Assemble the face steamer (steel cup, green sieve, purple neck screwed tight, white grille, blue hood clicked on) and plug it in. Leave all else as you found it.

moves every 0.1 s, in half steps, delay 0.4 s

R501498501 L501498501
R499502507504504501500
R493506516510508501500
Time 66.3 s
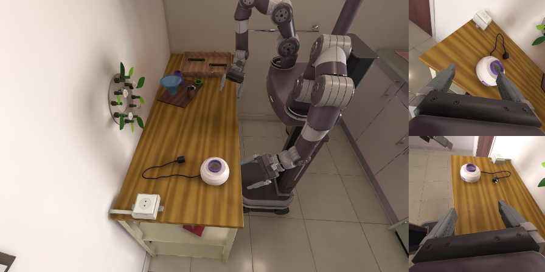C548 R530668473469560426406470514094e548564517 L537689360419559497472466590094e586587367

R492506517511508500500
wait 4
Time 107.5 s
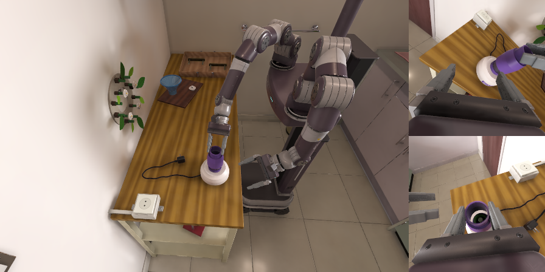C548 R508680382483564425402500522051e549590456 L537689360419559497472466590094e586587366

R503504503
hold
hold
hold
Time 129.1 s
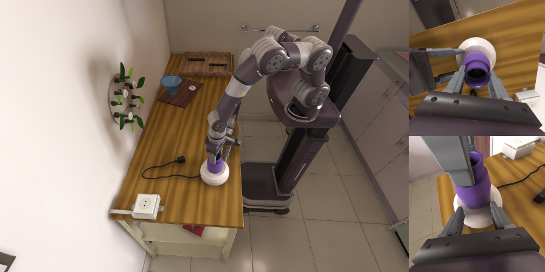C548 R512707394471556423407500536060e547610456 L507690384498600498435497424050e544575396

L503500508503592494500
L503500508503578494500
L504500507503560494500
L504500507503550494500
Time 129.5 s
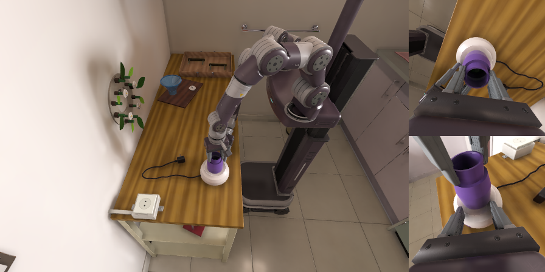C548 R512707394471556423407500536060e547610456 L507690384497600499400497499050e545575396

L504500507503540494500
L504500507501532496500
L506500508500526494500
L507500507500524494500
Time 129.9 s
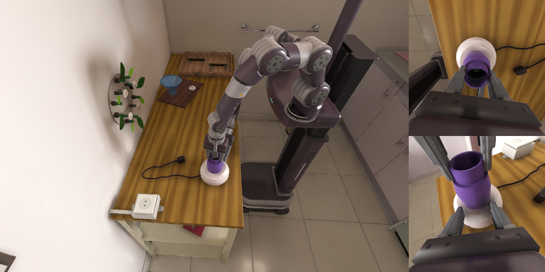C548 R512707394471556423407500536060e547610456 L507690385497600500407498536050e544575396

hold
L513500504501510493500
hold
hold
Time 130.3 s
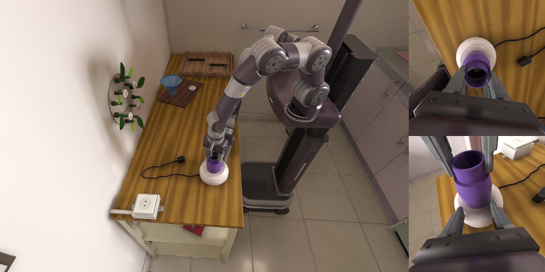C548 R512707395470557423407499536059e547610456 L505690385497600500415498553050e544575396

L501498501500500500500
hold
hold
hold
L501498501500500500500
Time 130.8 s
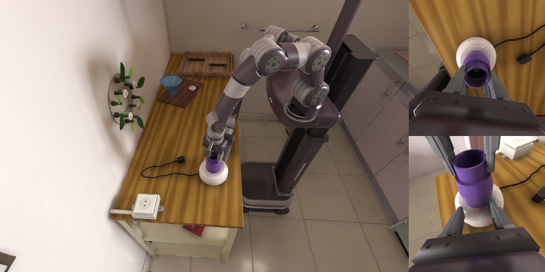C548 R512708395469557424407498536060e547610456 L505690385497600500415498553050e544575396

hold
hold
hold
L501498501500500500520
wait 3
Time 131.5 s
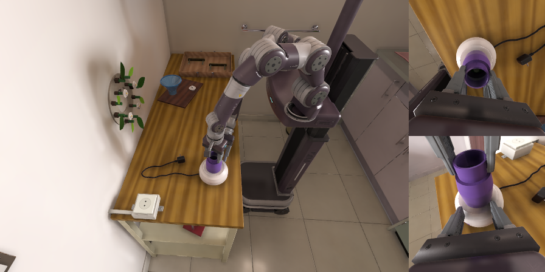C548 R512708395469557424407498536060e547610456 L505690385498600501415498553050e544575396

hold
R504510501 L503496500500502497500
R506504506 L511486503499506496500
R510490518 L516470501500508497500
R511476534500500497474 L514454497499506501500
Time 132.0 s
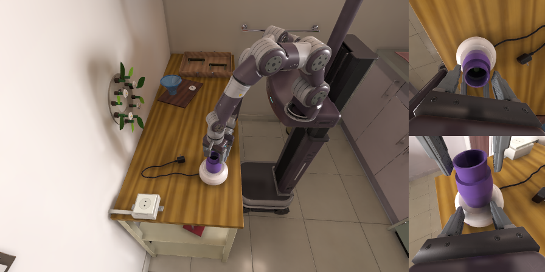C548 R512708395469557423407498536060e547610456 L505690385498600501415498553070e544575396

R508460551500504500500 L520444489494506506500
R504462569500510500500 L533442479490510510500
R497472585500516500500 L547448465486516514500
R489486599501520499500e492474551 L559456452483520517500
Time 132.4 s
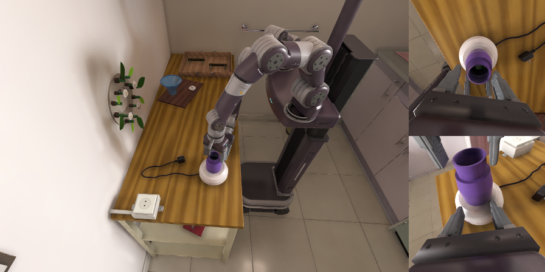C548 R513705399470557424407499536034e547607458 L507683384498600500418499557070e547571397

R483494607503522497500e499486564 L566462445480522520500e547478501
R480498613501524496500e506490571 L569464445479522521500e574458497
R479498615501526496500 L569460445479524524500
R480500616503526497500 L572462445477524523500
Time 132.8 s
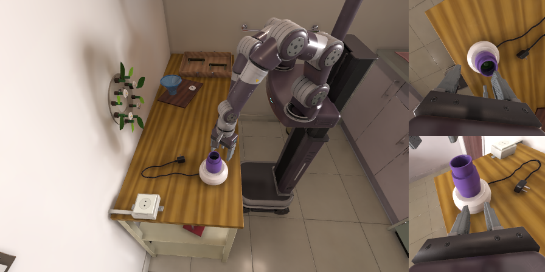C548 R512700417462558428412500547034e545599466 L518673376487599490425497566070e560561397

R479498615503526497500e524494575 L569460442479524521500e555462484
R479500615503528497500e538500581 L571460441479524521500
R482498617503528497500 L568460446482522521500
R483498616503526497500e527496569 L559464455482518518500
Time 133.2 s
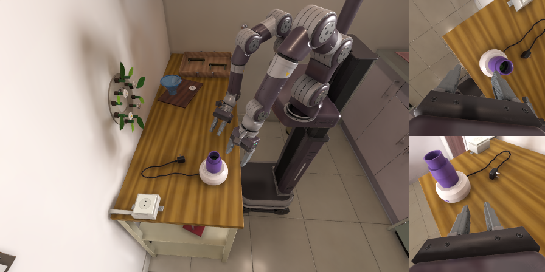C548 R508700437453560435420501560034e545597480 L530667366470593480436496577070e574552396

R480500616503526497500e524498566 L544474465486514514500e528496500
R479500617503528497500 L530482476490510510500
R479500617504528496500 L517490489494504506500
R479500615504526496500 L507496496
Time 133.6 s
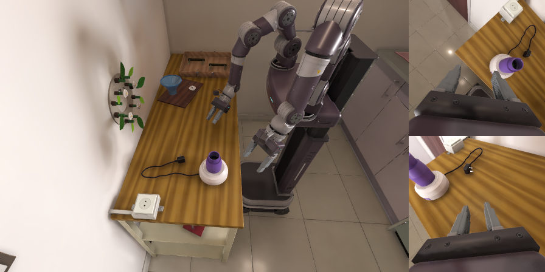C548 R503700463442562447434502575034e550597495 L544659354452584474451500587070e585547393

R479498617503526497500
R482498617503526497500
R483500619503528497500
R482498617504528496500
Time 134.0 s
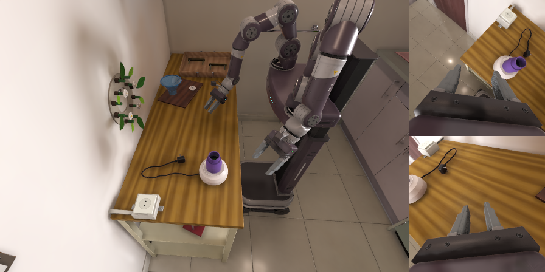C548 R499700483436564458447503584034e552596508 L547657352448581473454501589070e589546392

R482498617504526496500
R482498617503526497500
R482500617503528497500
R483498616504528496500
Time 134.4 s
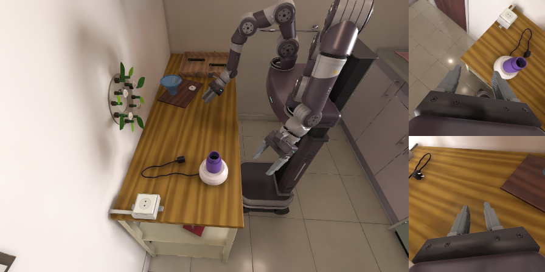C548 R495700507431566470463503593034e552595520 L547657352448581472454501589070e589546392

R483498616504528496500
R484498617503526497500
R483500613503526497500
R480502605503524497500
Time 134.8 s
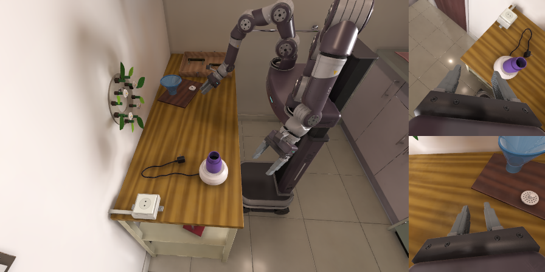C548 R491700530429568484480502598034e553595530 L547657352448581472454501589070e589546392

R477508588503520497500
R477514565503516497500
R479514541
R483512520503506500500
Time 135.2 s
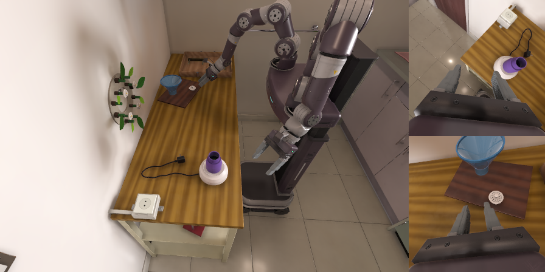C548 R486700555429570499499501600034e553597539 L547657352448581472454501589070e589546392

R490508507
R497502500
R500498500500500500500
hold
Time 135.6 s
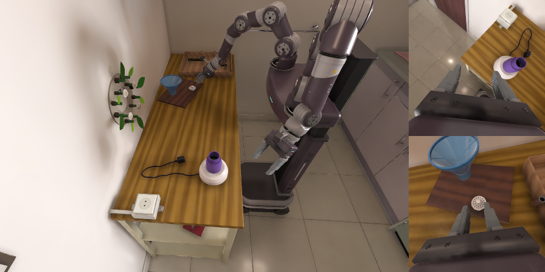C548 R481704562430571504505500600034e551602542 L547657352448581472454501589070e589546392

hold
hold
hold
hold
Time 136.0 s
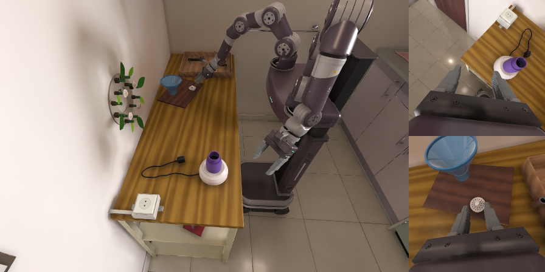C548 R481704562430571504505500600034e550603542 L547657352448581472454501589070e589546392

R503498497 L503500497
hold
L501500499
hold
R500498500
R499500499
R493506499
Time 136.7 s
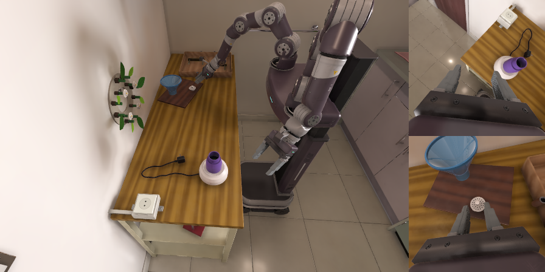C548 R481704562430571504505500600034e550603542 L547657352448581472454501589070e589547392

R483516500
R473528501
R465536501
R466536500
R473528501
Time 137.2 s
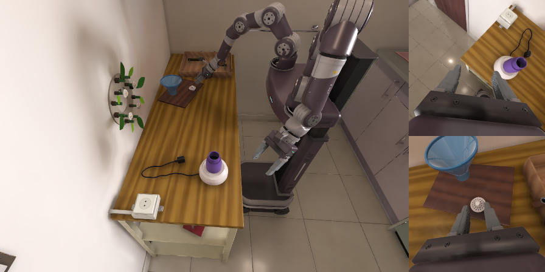C548 R479706562430571504505500600034e549605542 L547657352448581472454501589070e589547392

R482518501
R487510501
R494504500
hold
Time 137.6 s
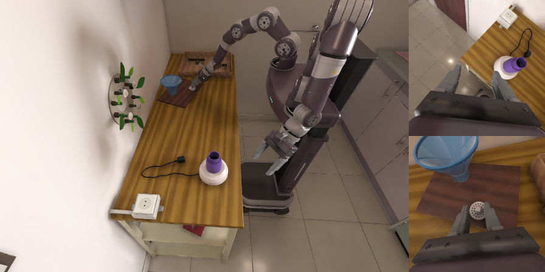C548 R472713562430571503505500600034e545613542 L547657352448581472454501589070e589547392

hold
R503498500500500500476
hold
hold
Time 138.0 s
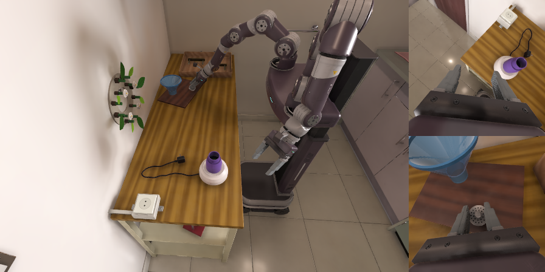C548 R470715563430571504505500600034e544616542 L547657352448581472454501589070e589547392

hold
hold
R501498499501500501496
hold
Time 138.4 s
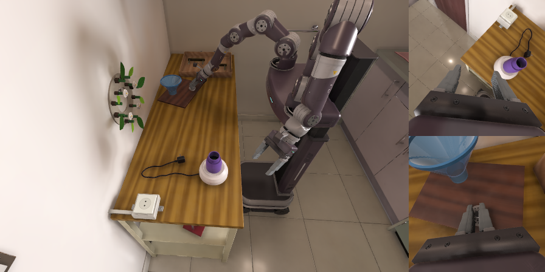C548 R470715563430571504505500600013e544616542 L547657352448581472454501589070e589547392

hold
R503496500
R503488500
R501478499
R503464492499498501500
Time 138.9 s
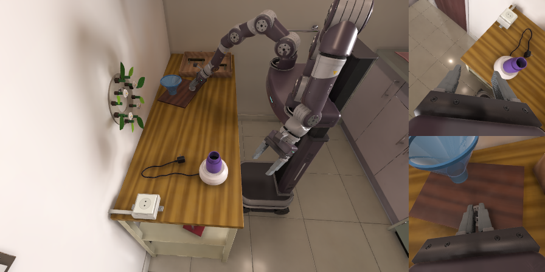C548 R470715562429571504505499600013e544616541 L547657352448581472454501589070e589547392

R504454479499496501500
R510452456499490499500
R513456431499484499500
R517464407500478500500
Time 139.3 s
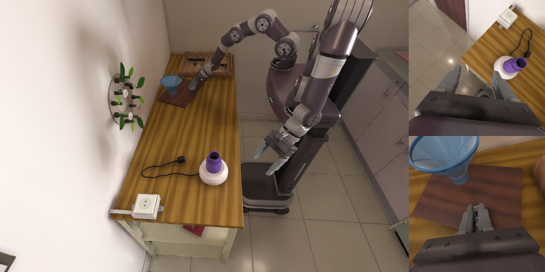C548 R471710562429570503504500600013e544612541 L547657352449581472454501589070e589547392

R521472391500474500500
R523478384500472500500
R524478383499472501500
R524478380497472500500
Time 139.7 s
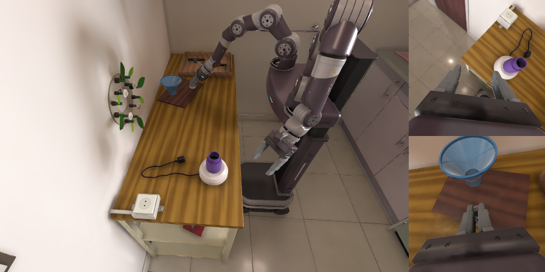C548 R473702549429571497495500600013e546602535 L547657352449581472454501589070e589547392

R524478383499472499500
R524478383500472500500
R524478383499472501500
R525478381497470500500
